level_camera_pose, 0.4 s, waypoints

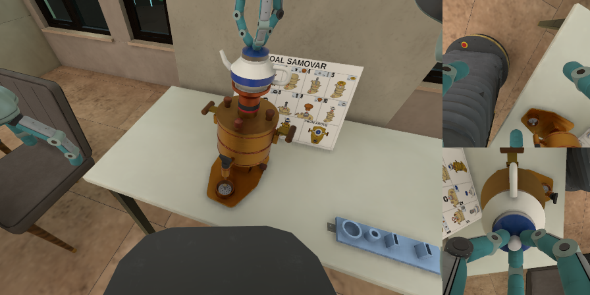R 72 152 441, -1 100 -2, -84 -2 -54, 13, tips 0 -17 147, 12 6 147, -11 6 147. L -316 262 204, 0 100 0, -60 0 80, 118, tips 0 67 147, 58 -34 147, -58 -33 147. Base. Camera 570, 0 74 67, 100 0 0
R518538360499600498416498446013t500500500i500500500m500500500 L421565301500600500440500580118t500500500i500500500m500500500 B500500500

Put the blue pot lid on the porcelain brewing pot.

R518538360499600497416498446031t500494500i508504499m489506499 L421565301500600500440500580119t500501500i499500500
